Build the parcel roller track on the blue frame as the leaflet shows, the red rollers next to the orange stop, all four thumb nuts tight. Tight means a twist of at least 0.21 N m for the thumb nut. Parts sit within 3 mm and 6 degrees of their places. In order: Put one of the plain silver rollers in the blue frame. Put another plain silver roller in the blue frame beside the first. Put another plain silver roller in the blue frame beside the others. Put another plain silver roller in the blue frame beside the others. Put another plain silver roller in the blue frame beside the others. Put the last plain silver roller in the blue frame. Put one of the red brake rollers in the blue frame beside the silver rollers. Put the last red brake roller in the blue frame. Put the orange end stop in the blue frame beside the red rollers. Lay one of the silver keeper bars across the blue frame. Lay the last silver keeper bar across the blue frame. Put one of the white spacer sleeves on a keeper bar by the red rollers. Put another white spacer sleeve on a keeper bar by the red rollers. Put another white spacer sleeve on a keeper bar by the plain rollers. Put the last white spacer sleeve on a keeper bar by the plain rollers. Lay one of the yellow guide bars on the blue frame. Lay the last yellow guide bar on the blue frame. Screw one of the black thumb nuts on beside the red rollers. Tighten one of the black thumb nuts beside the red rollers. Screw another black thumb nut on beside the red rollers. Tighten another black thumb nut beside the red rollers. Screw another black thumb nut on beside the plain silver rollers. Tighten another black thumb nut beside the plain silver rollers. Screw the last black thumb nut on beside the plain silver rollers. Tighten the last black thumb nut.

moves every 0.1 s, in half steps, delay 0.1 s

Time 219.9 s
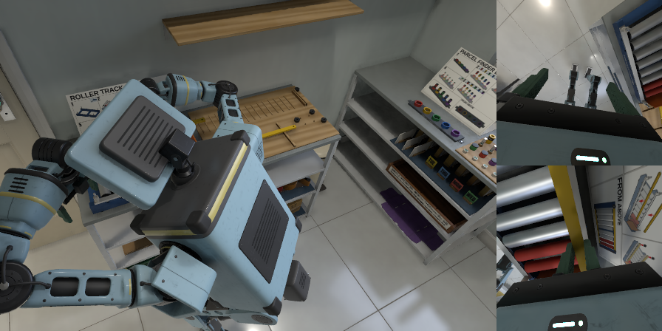C549 R414748506500600499456501590019e482713529 L393706385500600500531500595110e391670310

R429498476
R450500484
R466500488
R479500492
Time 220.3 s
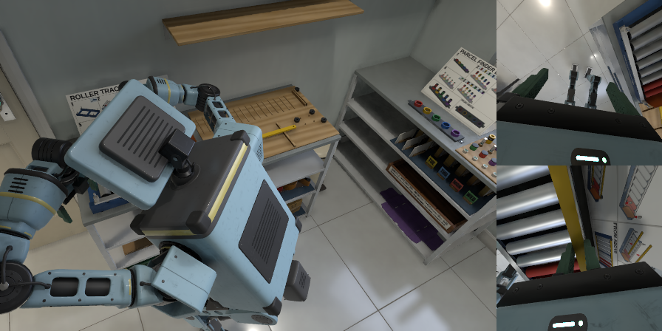C549 R400748501500600499456500590019e470713525 L393706385500600500531500595110e391670310

R488500497
hold
hold
hold
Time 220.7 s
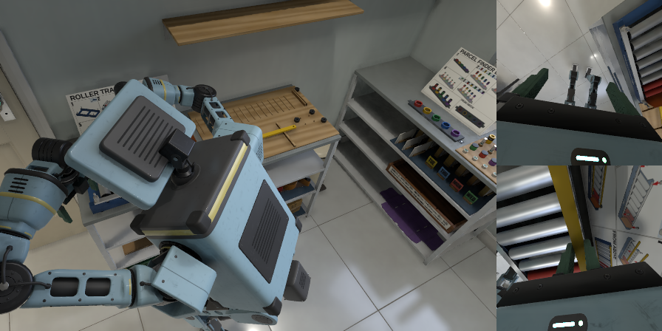C549 R398748501499600500456500590019e469713525 L393706385500600501531500595110e391670310

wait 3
R500508500
R500518500
R500522500
R500518500
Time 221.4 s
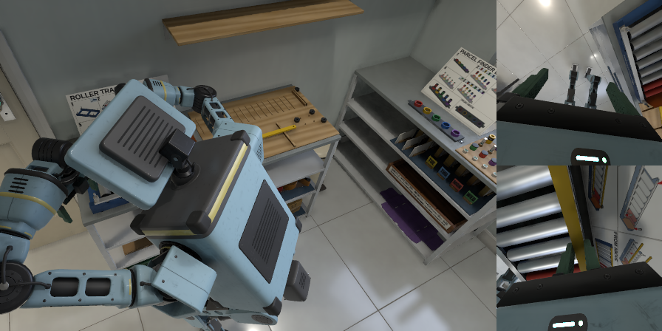C549 R398751501499600499456500590019e469715525 L393706385500600501531500595110e391670310

R500510500
hold
hold
R500506500
R500514500
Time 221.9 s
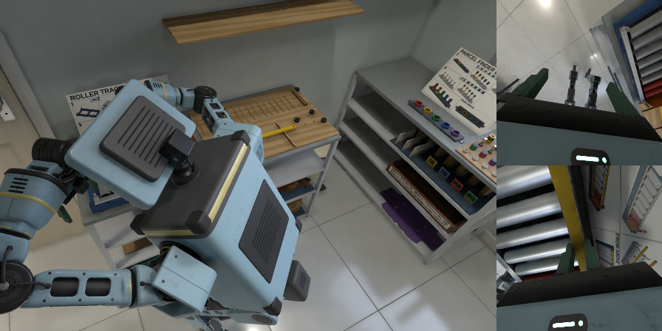C549 R398753501499600500456500590019e470715525 L393706385500600501531500595110e391670310

R503514499
R504506500500498500500
R502502501
R501500503
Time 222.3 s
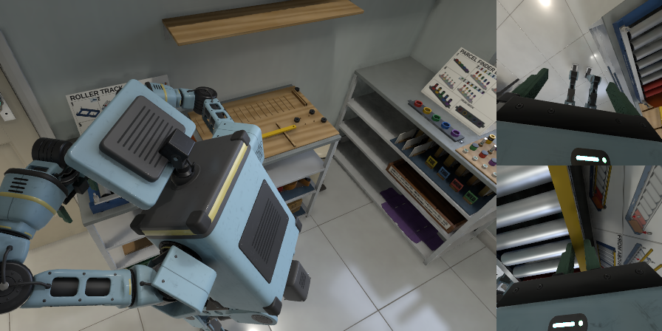C549 R398755501499600500456500590019e470716525 L393706384500600501531499595110e391670310

R499500502501500498500
R497500501501502498500
R497500501500502500500
R496500498
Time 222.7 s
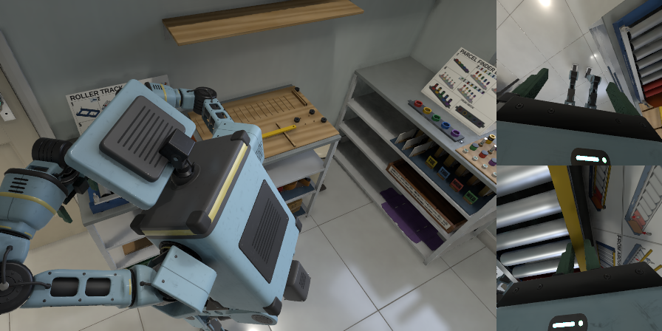C549 R398755501500600500456500590019e470716525 L393706385500600501531500595110e391670310

hold
R499500497500498500500
R500500496
R502500496
R504500497500502500500
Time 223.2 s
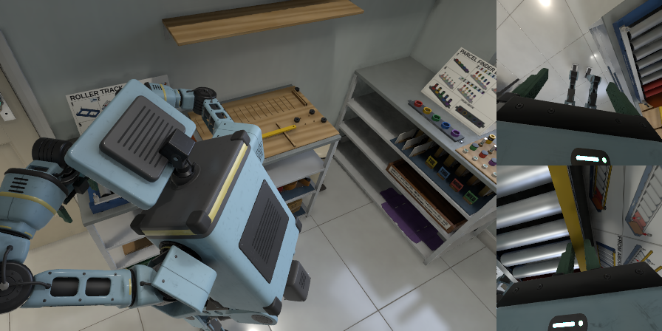C549 R398756501500600500456500590019e470716525 L393706385500600501531500595110e391670310

R504500500
R504500502500502500500
R504502502
R500506500
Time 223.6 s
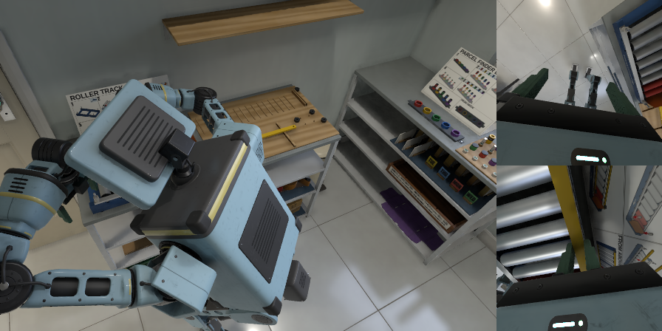C549 R398756501500600500456500590019e470716525 L393706385500600501531500595110e391670310

R498512499
hold
hold
R500500500500500500500
